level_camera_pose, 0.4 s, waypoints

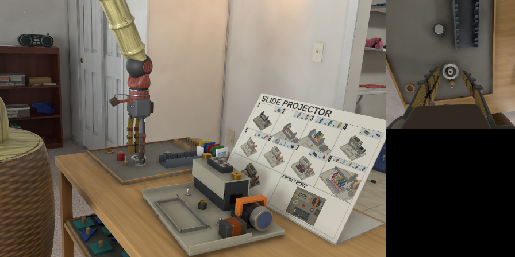R -166 382 1188, -1 100 -1, 45 0 -89, 60. Base. Camera 435, 1 24 97, 100 -5 0
R459596547499600499545500411060 B500500500

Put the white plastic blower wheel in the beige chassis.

R459600547499600499545500411020
